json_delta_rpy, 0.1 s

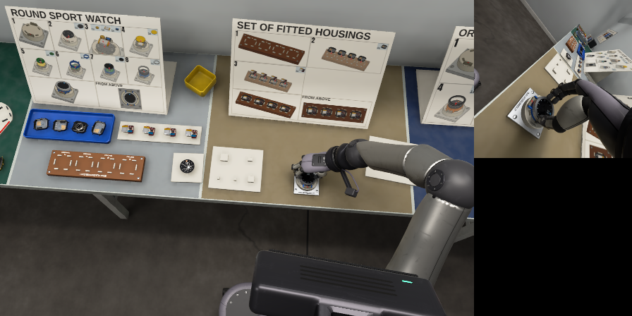R 442 -86 50, 1 0 -100, 20 98 0, 33, tips 12 17 104, 20 61 105, 5 64 105, -8 35 48. Base. Camera 65 110 1165, 36 0 -93, -3 -100 -1

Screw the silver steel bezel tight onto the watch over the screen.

{"arm": {"position": {"x": -0.9, "y": 0.3, "z": -0.9}, "rotation": {"roll": 0.1, "pitch": 0.3, "yaw": -11.1}, "grip": 0.22}}
